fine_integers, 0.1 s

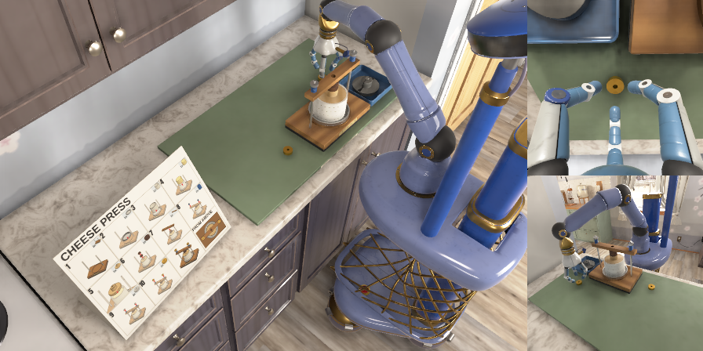R 578 -147 66, 0 1 -100, 51 86 0, 44, tips 0 -30 146, 26 15 147, -26 15 146. Base. Camera -229 1039 1231, 43 -45 -78, -74 -68 -1
57812,-14721,6587,-8265,-30300,-80,4387,0,-3034,14617,2572,1480,14661,-2597,1459,14631,0,0,0

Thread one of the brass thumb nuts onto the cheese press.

57775,-14775,6449,-8281,-30331,-74,4363,0,-3042,14616,2546,1459,14657,-2608,1455,14627,6,10,0
